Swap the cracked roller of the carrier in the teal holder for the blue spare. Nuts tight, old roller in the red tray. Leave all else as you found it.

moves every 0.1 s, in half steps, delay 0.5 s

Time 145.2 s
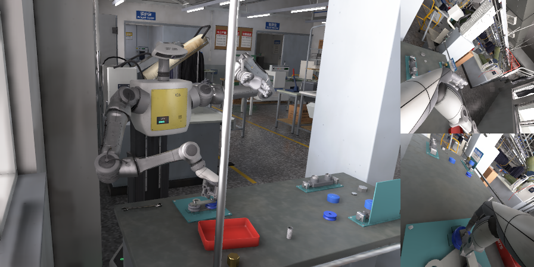C515 R521659572499600502585501448004t517536622i518566624m507547579r489543571e417632571 L566541625484515402406469510104t509510633i525388635m507387635r489387631e597556739

hold
hold
hold
R497498500t500501500i500498500
R497498498498498499500t501505500i501495500
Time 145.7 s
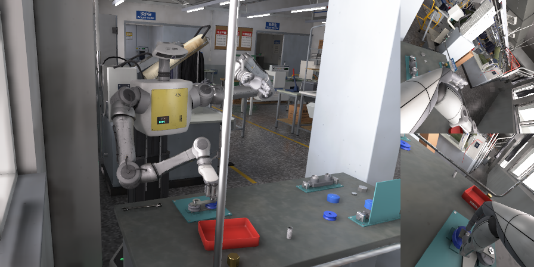C515 R521660572500600501534501406004t517536622i518566624m507547580r489543571e431641583 L567541625484515402406469510104t509510633i525388635m507387635r489387631e597556739

R497498498500496500500
R497498500500494500500t501505500i500498500
R496498502500486500500t500502499i500498499
R496500502500472500500t500504498i500495497m500500498r500501498
R496500499500450500500t500503498i501494497m500500496r500500497e455478460
R496500499500428500500t500505499i501494498r500500497
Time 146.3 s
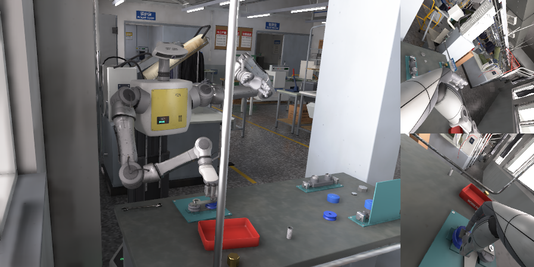C515 R521660572500600500533500406001t518538622i519564624m507547580r489543571e431641583 L567541625484515402406469510104t509510633i525388635m507387635r489387631e597556739

R496500499501410498500m500500497r500500497
R496500499503398500500t500507498i501494498m500500497r500501497
R496500499503394500500t500507497i501493497m500500497e437420427
R497500498501392498500t500507497m500500497r500501498
R497498498503392500500
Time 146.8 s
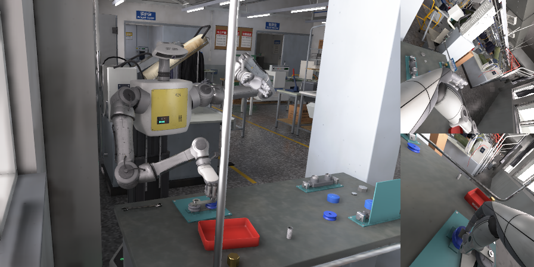C515 R521659572499600500558500418000t518539622i519562623m507547577r489543569e422637576 L567541625484515402406469510104t509510633i525388635m507387635r489387631e597556739

R497498498503392500500t501509497m500500498r500501498
R496498499504392498500t501510497i502492497m500501498r500501498e532408454
R497498498503392500500t501511496i502491496m500501497r500501498
R498498499503392500500t501511496r500501498
R498498499503392500500t501510496r500501498
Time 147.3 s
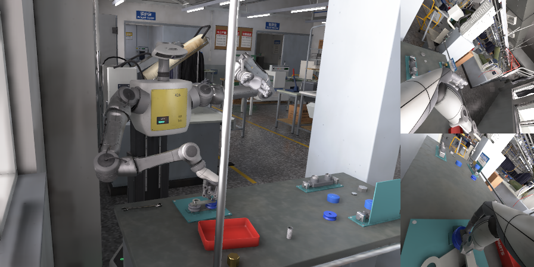C515 R521659572499600499600501497000t518539622i519562623m507548572r489545565e410616558 L566541625484515402406469510104t509510633i525388635m507387635r489387631e597557739

R497500500503392500500
R499500502502394501500
R499500502502402501500
R499500502502416501500
R497500500499436502500
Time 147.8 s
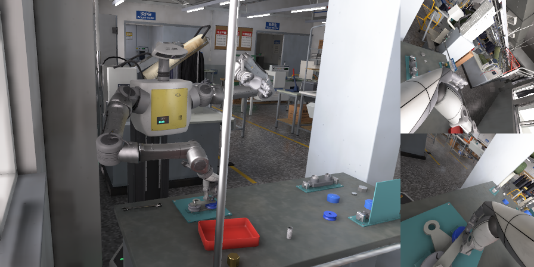C515 R521659572500600499559501580000t518539622i520562624m507549569r489546562e424599551 L567541625484515402406469510104t509510633i525388635m507387635r489387631e597556739

R497500500499458502500
R497500500499478502500
R497500500500492500500
hold
hold
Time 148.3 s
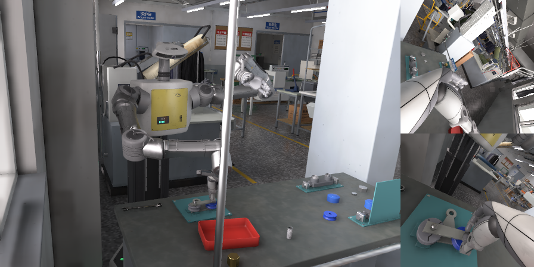C515 R521659571501600501485500599000t518539622i520562623m507549569r489547561e443596555 L567541625484515402406469510104t509510633i525388635m507387635r489387631e597556739

Rt501508497i501493497m500500499
R499500502500504500500t500503499i500498499
R499500502500518500500t500499500i500501500m500500501
R497500500500534500500m500500501
R496498502500558500500t500499500i500501500e449510484
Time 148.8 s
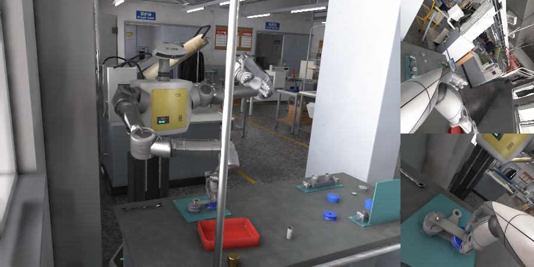C515 R521659571500600500465500594000t518539622i520562623m507549569r489547561e449595557 L567541625484515402406469510104t509510633i525388635m507387635r489387631e597556739

R494494501498582499500t500498500i500502500
R494494501498602499500t500498500i500502500
R496494502500614497500i499502500m500499504r500498504e392514480
R498496503500620497500t500499500m500500506r500497507 L496498502
R498496503500620497500t500499500m499500506r500497507e404530500
R498498503500618497500m499500506r500499506e419566521
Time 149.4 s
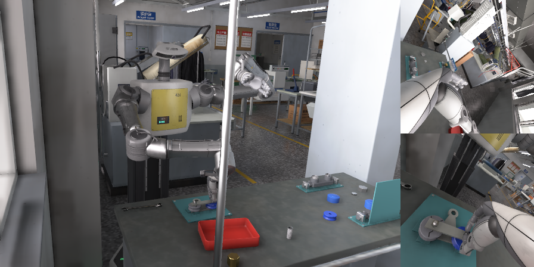C515 R521659572499600500497500600001t518538622i520563623m507549569r489547561e438597553 L567541625484515402406469510104t509510633i525388635m507387635r489387631e597556739

R499498502501618496500m500499504
R499500502498620496500m500499504
R499500502497622498500m500500502r500500501
R500498503497624498500
R500498503497624498500
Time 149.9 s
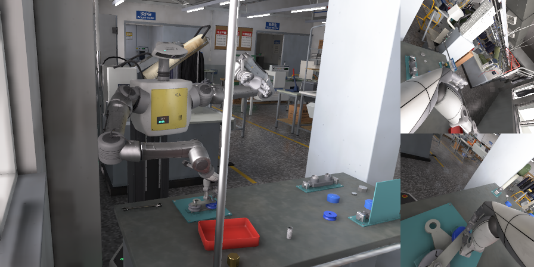C515 R521658572498600499584502555004t517536622i519566623m507548575r489543568e413604552 L566541625484515402406469510104t509510633i525388635m507387635r489387631e597556739

R500500503496614499500
R499502502496602499500
R499502502496578502500
R499502502496554502500
R497500500497528500500
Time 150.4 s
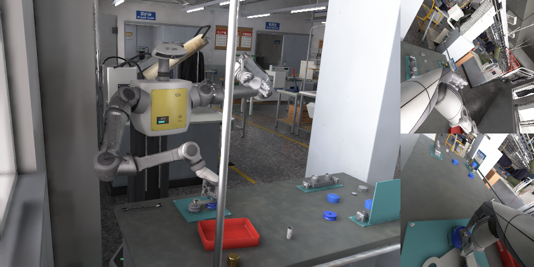C515 R521659572499600501592501462004t517536622i519566623m507547580r489543571e412625564 L566541625484515402406469510104t509510633i525388635m507387635r489387631e597556739

R497498500499512502500
R497498500
hold
Rt500501500
Rt501504500i500496500
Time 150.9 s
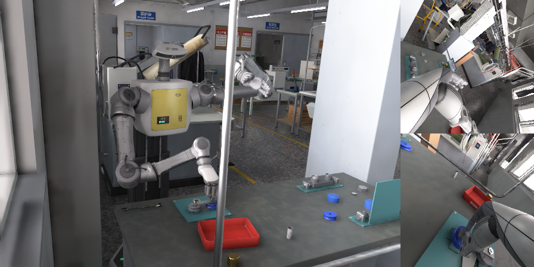C515 R521660572501600500534500406004t517536622i519566623m507547580r489543571e430639581 L567541625484515402406469510104t509510633i525388635m507387635r489387631e597556739

R498498499500498500500t501505500
R498498499500496500500t501505500i501495500
R497498500500496500500t500502500i500501500
R496500502500488500500t500503498i500497498
R497500500501474498500t500505498i500495497m500500498r500500498
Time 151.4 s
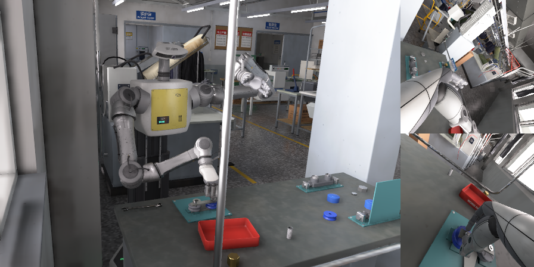C515 R521659572500600500532500405004t517536622i519566623m507547580r489543571e431639581 L567541625484515402406469510104t509510633i525388635m507387635r489387631e597556739

R497500500501454498500i501494498m500500496r500500497e456478462
R496498499500434500500r500500497
R496498499500414500500m500500497r500500497
R496500499501400498500t501506498i501495498m500500497r500501497
R496500499503394500500t501508497i501495498m500500497
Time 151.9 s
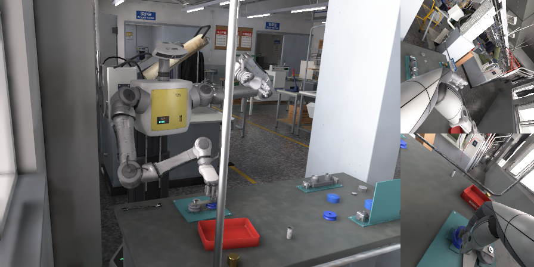C515 R521659572499600500539500408000t518540622i519564623m507547580r489543571e430639580 L567541625484515402406469510104t509510633i525388635m507387635r489387631e597556739

R496498499503392500500t501509497i501493497m500500497r500501497e452408431
R496498499504392498500
R497498498504392498500t501510496i501492496m500500497r500501497
R497498498503392500500t501511496i501491496
R498498499501394498500e556424470
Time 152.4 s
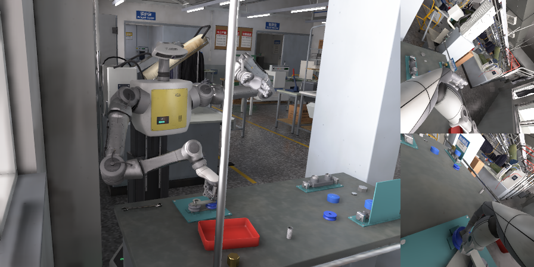C515 R521659572499600499593501464000t518539622i519562623m507547574r489544566e412626565 L566541625484515402406469510104t509510633i525388635m507387635r489387631e597557739

R498498499503392500500t501511496m500501498r500501498
R498498499503392500500
R498498499503392500500
R500498500502392501500
R500498500502400501500
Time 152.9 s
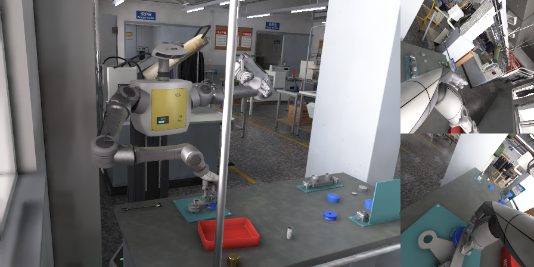C515 R521659572499600499582501557000t518539623i519562623m507547570r489545562e415601551 L567541625484515402406469510104t509510633i525388635m507387635r489387631e597556739

R500500500502412501500
R499500502499432502500
R499500502499452502500
R497500500499474502500
hold
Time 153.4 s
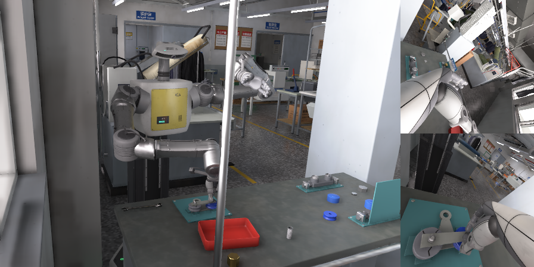C515 R521659572500600500502500600000t518540623i519563623m507548568r489546560e438595553 L567541625484515402406469510104t509510633i525388635m507387635r489387631e597556739

R497500500500498500500
hold
hold
Rt501509496i501493497
R496500502500504500500t500504499i500497499
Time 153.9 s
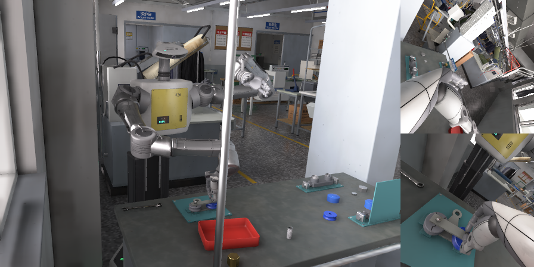C515 R521659571500600500466500594000t518540623i519563623m507548568r489546560e449594557 L567541625484515402406469510104t509510633i525388635m507387635r489387631e597556739

R496500502500516500500t500499500i500501500
R496498502500534500500e476500489
R496498502498558499500t500499500
R496496502498582499500t500499500i500502500
R496494502500602500500t500497500i500503500
R496494502500616500500t500497500i500502500m500499502r500499502
R496496502500622497500m500499506r500499506
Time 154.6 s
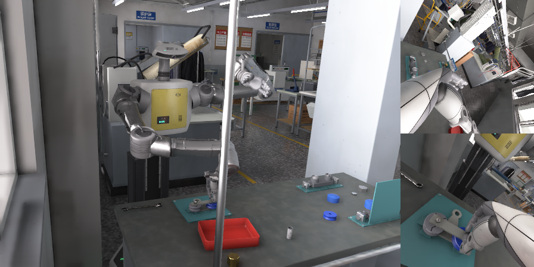C515 R521659572500600500473500596001t518539623i519563623m507548568r489546560e446594555 L567541625484515402406469510104t509510633i525388635m507387635r489387631e597556739

R496498505500618497500m500498508r500497507e402534500
R499498504501618496500m500499508r500498507e419568521
R500498503499618494500r500499505
R499498502498620496500e469608554
R498498503497622498500m500501502r500500502
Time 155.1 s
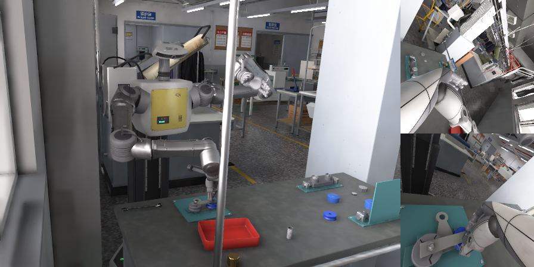C515 R521659572498600499554502584004t517536623i519566623m507548569r489546561e422597550 L566541625484515402406469510104t509510633i525388635m507387635r489387631e597556739

R499498502497624498500
R500498503497624498500
R500500503498616499500e580564563
R500502503497602500500
R499502502496578502500
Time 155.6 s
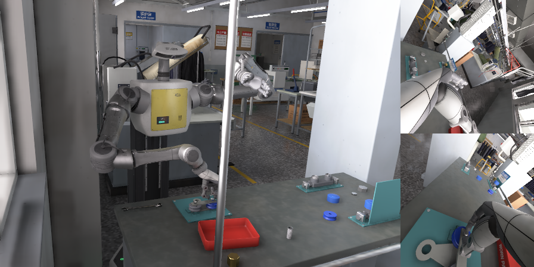C515 R521658572499600500600501505004t517535623i519566623m507546579r489543570e409613557 L566541625484515402406469510104t509510633i525388635m507387635r489387631e597556739

R498502503496554502500e553520533
R497500500497530500500
hold
R497500500499502502500
R497498500
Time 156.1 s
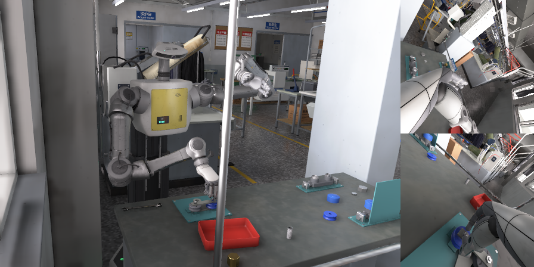C515 R521659572501600501549501413005t517535623i519566623m507547580r489543571e427636576 L567541625484515402406469510104t509510633i525388635m507387635r489387631e597556739

R497498500
Rt501502499
R498498499t501506499i500496500
R501498498500498500500
Rt501504500i500496500
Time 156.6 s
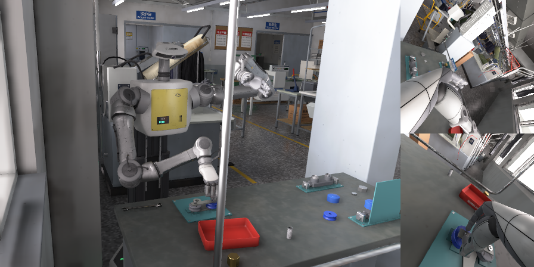C515 R521659572500600500532500405005t517535623i519566623m507547580r489543571e431637578 L567541625484515402406469510104t509510633i525388635m507387635r489387631e597556739

R497500500500496500500t500501500i500499500
R497500500500486500500t501505498i501496498m500500499r500500498
R497500500500474500500t501506497i501495497m500500496r500500497
R497498500501454498500t501505498i501496498r500500497
R496498499501434498500t500506498m500500497r500500497e440466454
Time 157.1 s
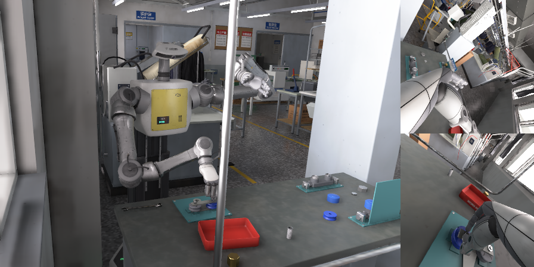C515 R522659572500600500533500406000t518539622i519564624m507547580r489543571e431637578 L567541625484515402406469510104t509510633i525388635m507387635r489387631e597556739

R496498499501414498500t501507497i501495498m500500497r500500497
R494498498500400500500t501508497i501494498m500500497r500500497
R494498498503394500500t501509496i501493497m500500497r500500497
R497498498503392500500t501510496m500500497r500501497
R497498498503392500500t501510496m500500497r500501497
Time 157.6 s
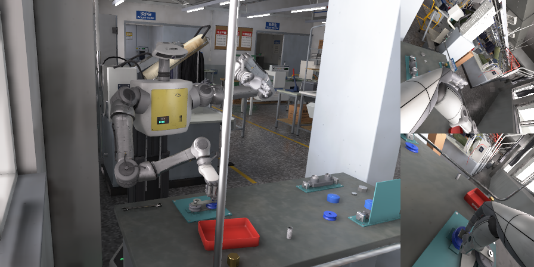C515 R522659572500600500556500417000t518539622i519563623m507547576r489543568e423633572 L567541625484515402406469510104t509510633i525388635m507387635r489387631e597556739

R497498498503392500500t501510496m500500497
R497498498503394500500t501510496m500501497r500501498
R496498499503394500500
R496498499503392500500
R498498499503392500500t501510496r500502499
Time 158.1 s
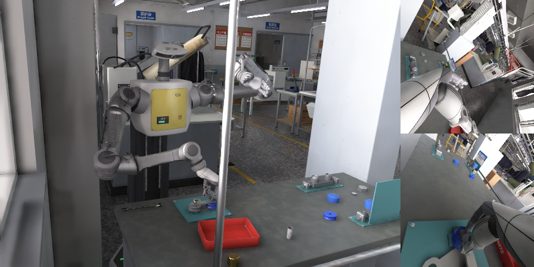C515 R521659572499600499599501483000t518539622i519562623m507547572r489544564e411618559 L566541625484515402406469510104t509510633i525388635m507387635r489387631e597556739

R498498499503392500500
R498498499503392500500
R500498500502398501500
R500498500500410503500
R499498502499432502500
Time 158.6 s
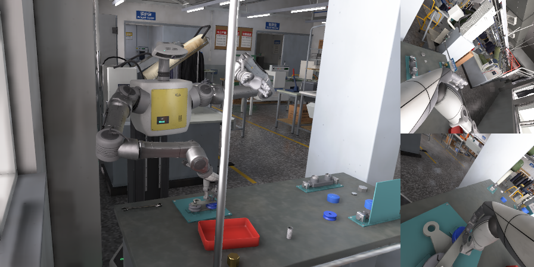C515 R521659572500600499563501578000t518540622i519563623m507548568r489545561e424594549 L567541625484515402406469510104t509510633i525388635m507387635r489387631e597556739

R499498502499454502500
R497500500499474502500
Rt501509496
R496500502500498500500t501508497i500494498
Ri501493498
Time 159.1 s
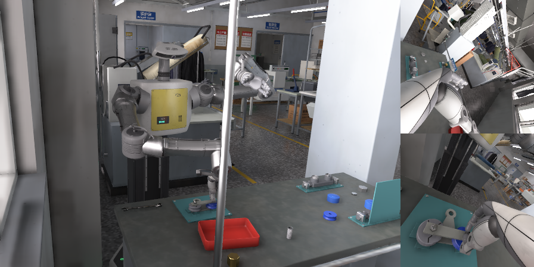C515 R521659571500600500487500599000t518540622i519563623m507548568r489547560e443593554 L567541625484515402406469510104t509510633i525388635m507387635r489387631e597556739

Rt501508497i501494498
Rt501503499i501498499
R497500500500504500500t500500499i500501500
R497500500500514500500t500499500
R496498502500528500500i500502500e482500491
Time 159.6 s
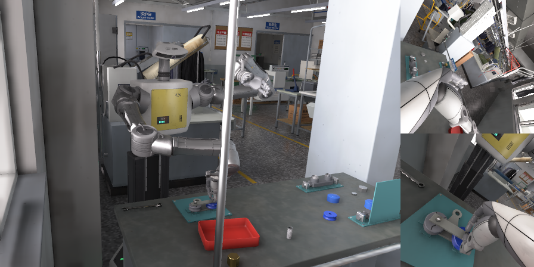C515 R521659571500600500465500594000t518540622i519563623m507548568r489547560e449592556 L567541625484515402406469510104t509510633i525388635m507387635r489387631e597556739

R496498502500552500500t500498500
R496494502498576499500t500497500i500502500m500500502r500499502
R494494501498600499500i499500500m500499504r500498504e405508473
R496494502500616497500i499500500m500499506r500499505
R496496502500618497500t500499500m500499507r500499506
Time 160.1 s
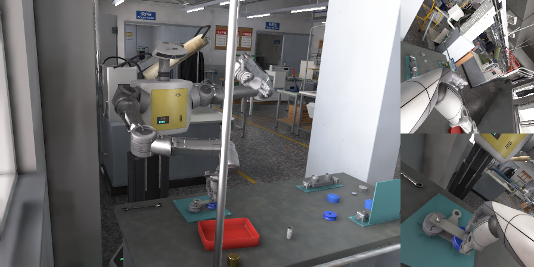C515 R521659571500600500472500596001t518539622i519564623m507548568r489547560e447592555 L567541625484515402406469510104t509510633i525388635m507387635r489387631e597556739

R498496503500616497500m500500503r500499506
R498496503500612497500m500500502e418544508
R500498503501612496500i500501500m499500502r500499503
R499500502499614494500m500499504
R499498502498618496500m500500502
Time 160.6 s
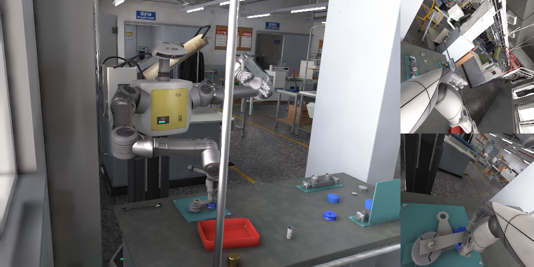C515 R521658572499600499550502586003t517536622i519565623m507547573r489545565e423594549 L566541625484515402406469510104t509510633i525388635m507387635r489387631e597556739

R499498504497622498500m500501502
R500500503497626498500
R500500503496620499500
R500500503497608500500m500500501
R500500503496588502500
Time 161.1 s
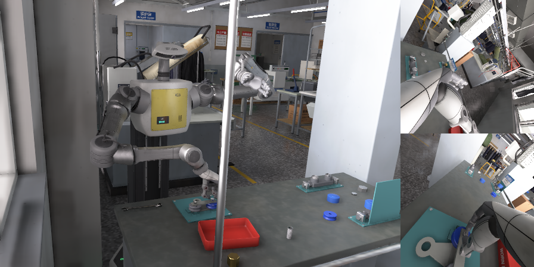C515 R521658572499600501600501503004t517536622i519566623m507546579r489544571e409612556 L567541625484515402406469510104t509510633i525388635m507387635r489387631e597556739

R499502502496564502500
R497502500496540502500
hold
hold
hold
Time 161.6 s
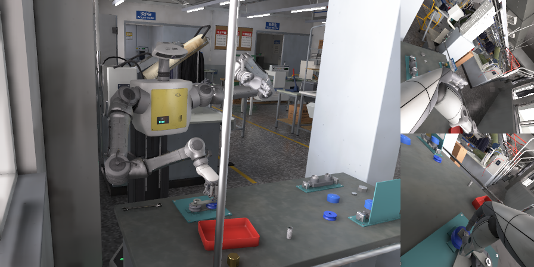C515 R521658572501600502560501420005t517536622i519566623m507547580r489544571e422630570 L567541625484515402406469510104t509510633i525388635m507387635r489387631e597556739

R497498500500500500500
Rt500503500i500498500
R500498500t501504500i500496500
R500498500500498500500t500504500
R500498500500496500500t501504500i501496500
